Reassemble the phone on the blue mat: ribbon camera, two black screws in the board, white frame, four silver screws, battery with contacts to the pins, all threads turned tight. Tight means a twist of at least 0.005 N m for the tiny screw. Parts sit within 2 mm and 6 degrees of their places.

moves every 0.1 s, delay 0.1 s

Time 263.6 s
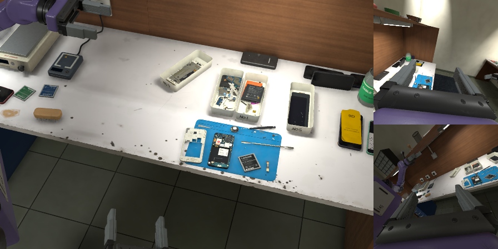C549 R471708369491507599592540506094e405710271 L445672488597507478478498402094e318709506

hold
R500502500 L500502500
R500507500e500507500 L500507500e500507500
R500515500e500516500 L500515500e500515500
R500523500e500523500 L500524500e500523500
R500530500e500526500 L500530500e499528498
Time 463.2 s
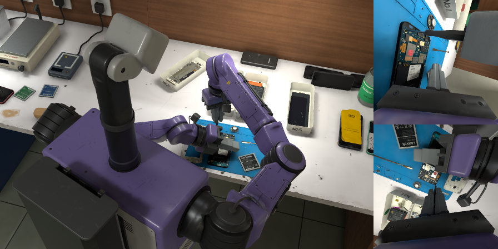C549 R522771495500600501403500474007e558731420 L539784476588547507547412495000e407771475

R500505499499525500500
hold
hold
hold
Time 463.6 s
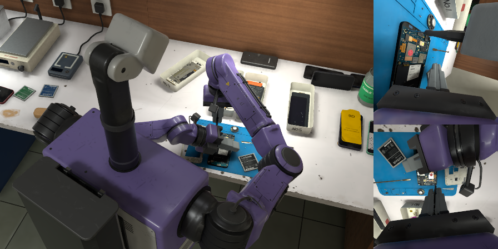C549 R522772495500600501400500506007e557734420 L539784476588547507547412495000e407771475

R500501499
R500498499499498500500
R500496499499495500500
R500495500500491500500
R500495500500487500500
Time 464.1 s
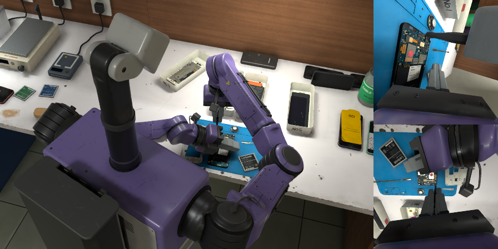C549 R522771494500600500400500503007e557733420 L539784476588547507547412495000e407771475

R500497500500486500500
R500499500500489500500
hold
hold
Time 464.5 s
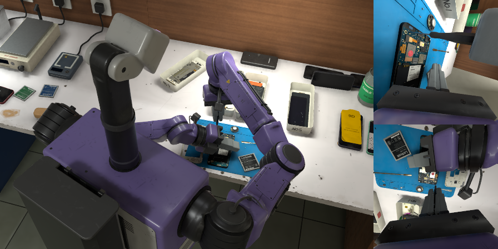C549 R522770494500600500401500489007e558731420 L539784476588547507547412495000e407771476

hold
R500500500500478500500
R500500500500456500500
R500499500500440500500
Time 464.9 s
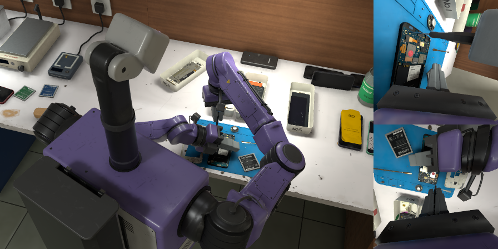C549 R522770494500600500403500476007e558731420 L539784476588547507547412495000e407771475

R499499500500437500500
R499500499500436500500
R500500499500435500500
R500500499500435500500
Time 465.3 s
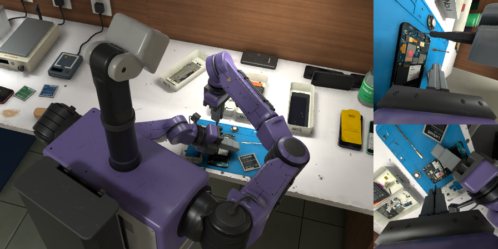C549 R522770494500600500447500415007e560726420 L539784476588547507547412495000e407771475

R500499500500435500500e503489500
R500500500500436500500
R500500500500436500500
R501500499500436500500
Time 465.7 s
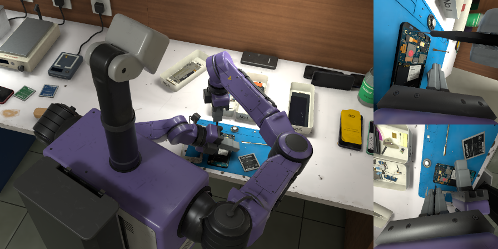C549 R522770494500600500523500403007e561721420 L539784476588547507547412495000e407771476

R500499499500435500500
R500499499500435500500
R500500500500435500500
R501500500500436500500
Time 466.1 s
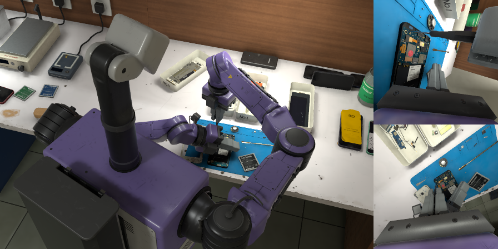C549 R522770494500600500585500447007e562716420 L539784476588547507547412495000e407771476

R501500500500439500500
R500499500500457500500
hold
R500500500
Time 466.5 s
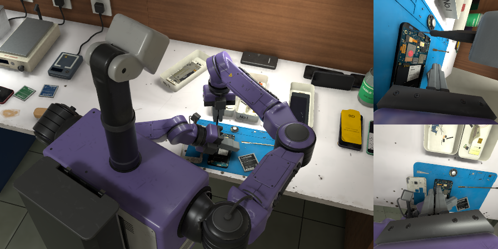C549 R522770494500600500600500510007e562712420 L539784476588547507547412495000e407771476

hold
hold
hold
R500500500500479500500
R500500500500458500500
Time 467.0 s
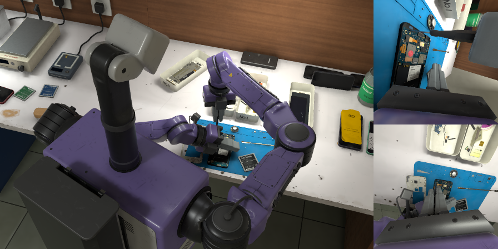C549 R522770494500600500599500512007e562712420 L539784476588547507547412495000e407771476

R501499500500442500500e500493500
R501499500500439500500
R501499500499438500500
R501500500500438500500
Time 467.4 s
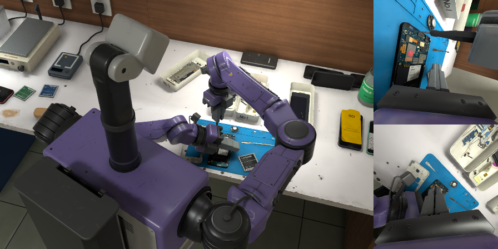C549 R522770494500600500570500571007e562710420 L539784476588547507547412495000e407771476

R500499500500438500500
R500500500500438501500
R500499500500438500500
R500499501500438500500
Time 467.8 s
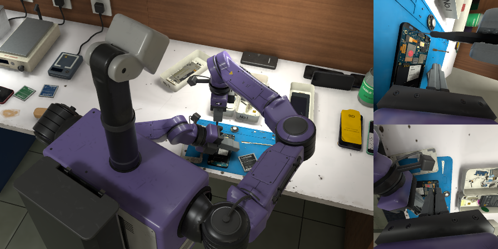C549 R523770494500600500503500600007e562706420 L539784476588547507547412495000e407771476

R500499500500438500500
R500499500500438500500
R500500500500438500500
R500500500500441500500e498497502
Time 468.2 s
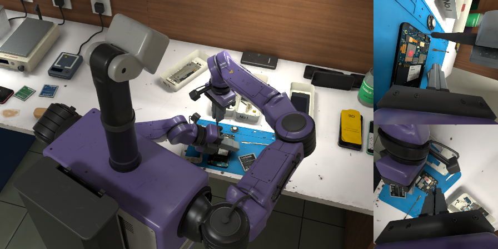C549 R523770494500600500434500575007e561703420 L539784476588547507547412495000e407771476

R500500500500459500500
R500500500500479500500
hold
hold
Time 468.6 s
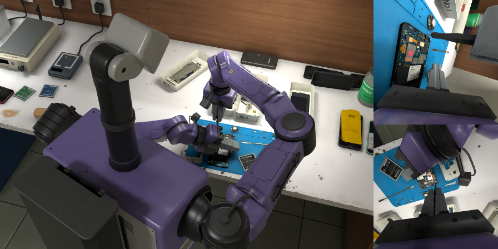C549 R523770494500600500407500538007e561702420 L539784476588547507547412495000e407771476

hold
R500501500500492500500
R500502500500485500500
R500503500500486500500
R500503500
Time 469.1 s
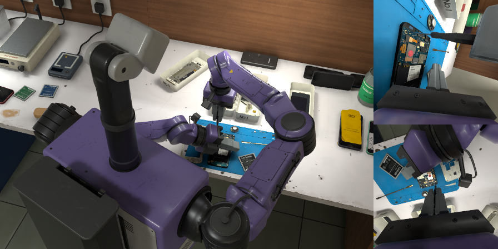C549 R523770494500600500405500530007e561702420 L539784476588547507547412495000e407771476

R500503500
R500503500500503500500
R500502500500524500500
R500502499500548500500
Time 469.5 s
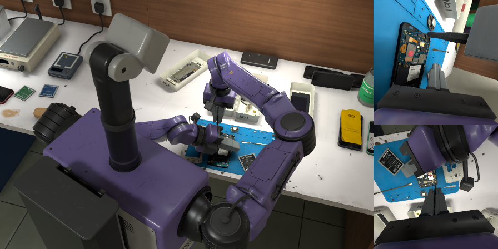C549 R523771494500600500403500524007e561703421 L539784476588547507547412495000e407771476

R500501499500566500500
R500501499500571500500
R501502499499572500500
R500502499500572500500e502512500
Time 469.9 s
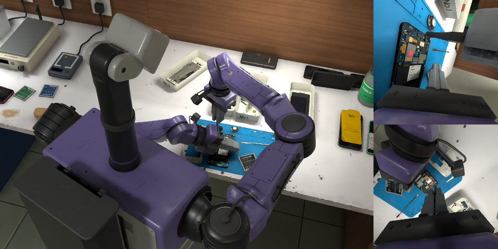C549 R523771494500600500439500579007e561704420 L539784476588547507547412495000e407771476

R500501499500573500500
R500501499500573500500
R500501499500573501500
R500501499500573500500
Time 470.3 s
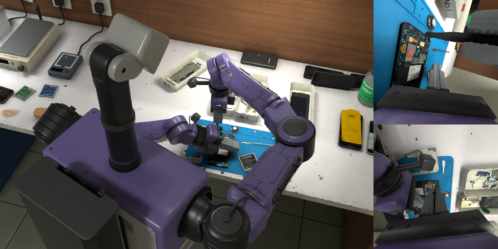C549 R523771494500600500522500598007e562708420 L539784476588547507547412495000e407771476

R499501499500573500500
R499501499500573500500e501514499 Le499500500
R499501500500572500500
R499501500500572500500
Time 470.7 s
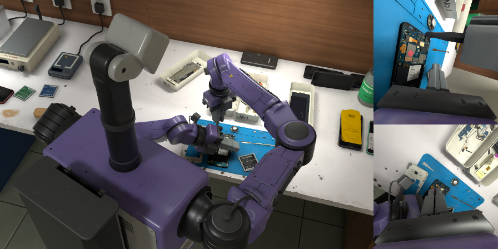C549 R523771494500600500589500545007e562711420 L539784476588547507547412495000e407771476

R499502500500572500500
R499502500500573500500
R499503500500573500500
R499504501500573500500e497520500
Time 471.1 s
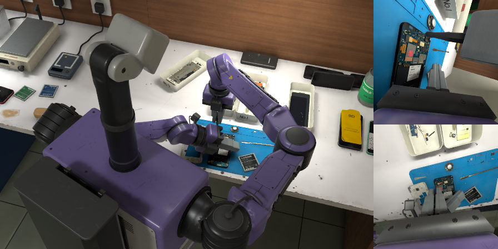C549 R522771494500600500592500460007e562716420 L539784476588547507547412495000e407771476

R499504501500573500500e497521499
R500505501500573500500
R500505501500573501500
R500505501500573501500
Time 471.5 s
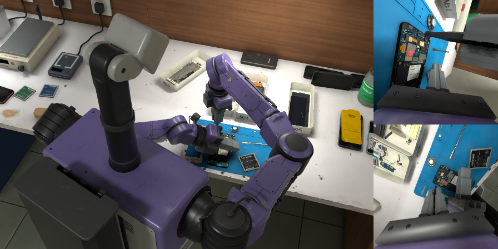C549 R522771494500600500527500404007e561722420 L539784476588547507547412495000e407771476

R500505501500573501500
R500505501500572500500
R501505501500572500500
R501505501500569501500
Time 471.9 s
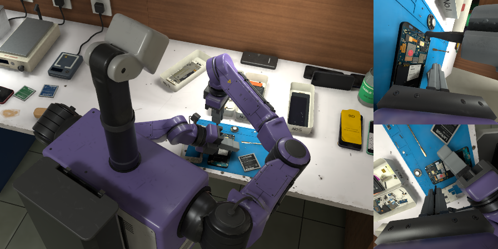C549 R522772494500600501443501418007e560727420 L539784476588547507547412495000e407771476

R501505501500549501500
hold
hold
hold
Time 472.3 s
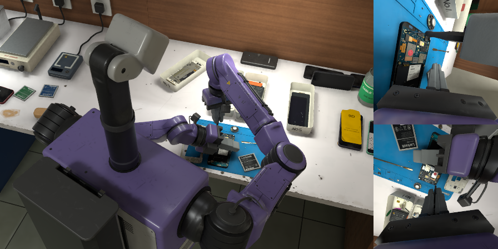C549 R522772494500600500405500468007e558731420 L539784476588547507547412495000e407771476

hold
R500501500
R500497500
R500496500500494500500
R500495500500486500500
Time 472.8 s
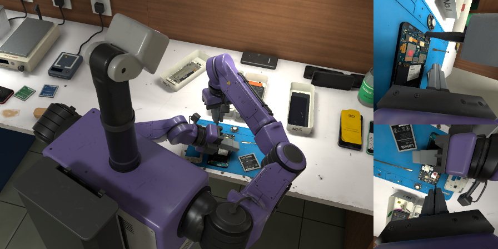C549 R522771494500600500405500469007e559731420 L539784476588547507547412495000e407771476

R500496500500467500500
R499498500500450500500
R500500500500437500500
R500500499500433500500
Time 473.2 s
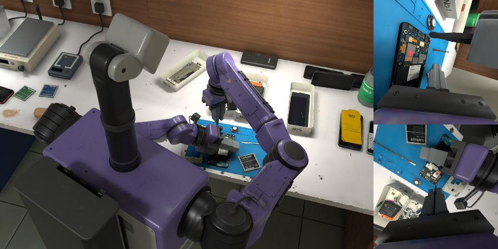C549 R522770494500600500420500440007e559728420 L539784476588547507547412495000e407771476

R500500499500432500500
R499499499500432500500
R499500499500432500500
R500499499500433500500e503490499
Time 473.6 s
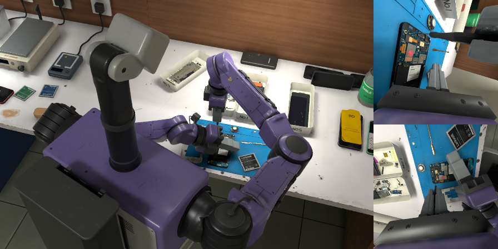C549 R522770494500600500489500401007e561722420 L539784476588547507547412495000e407771476

R501500499500433500500
R501500499500433500500
R501500499500432500500
R501500499500432500500
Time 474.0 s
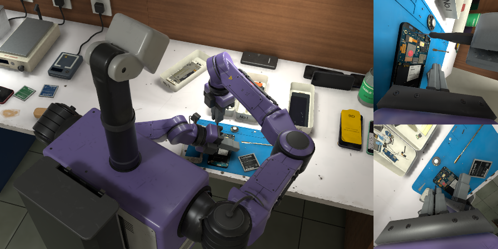C549 R522770494500600500565500424007e562718420 L539784476588547507547412495000e407771476

R501500500500432500500
R501500500500432500500
R500499500500432500500
R500499500500432500500
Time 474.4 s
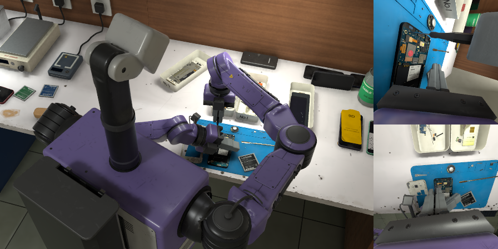C549 R523770494500600500600500497007e563713420 L539784476588547507547412495000e407771476

R501499500500432500500
R501500501500432500500
R501500501500432500500e498494502
R500500501500432500500
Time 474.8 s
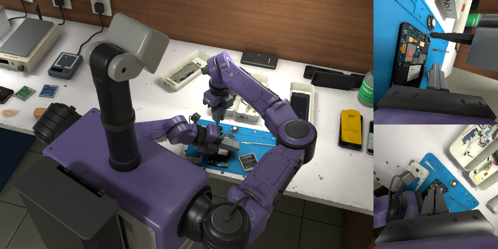C549 R523770494500600500570500571007e562709420 L539784476588547507547412495000e407771476

R500500500499432500500
R500500500500432500500
R500500501500433500500
R500500501500433500500
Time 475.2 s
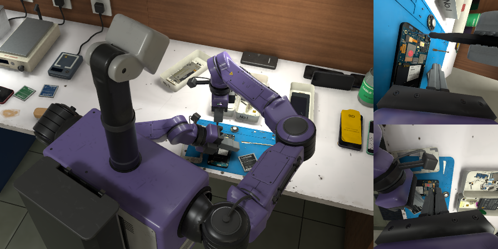C549 R523770494500600500495500600007e562706420 L539784476588547507547412495000e407771476

R500500501500432500500
R500501500500436500500
R499502500499455500500
R500503500500481500500
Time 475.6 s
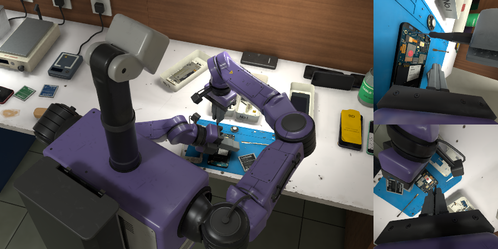C549 R523770494500600500424500565007e561703420 L539784476588547507547412495000e407771476

R500503500500518500500
R500503500500547500500
R500501499500566500500e502512501
R500501499500571500500
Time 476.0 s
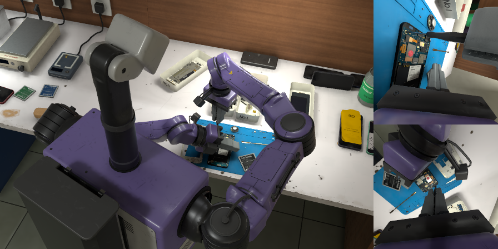C549 R523771494500600500427500569007e561703421 L539784476588547507547412495000e407771476

R501501499500573500500
R500501499500573500500
R500501499500573500500
R500501499500573500500
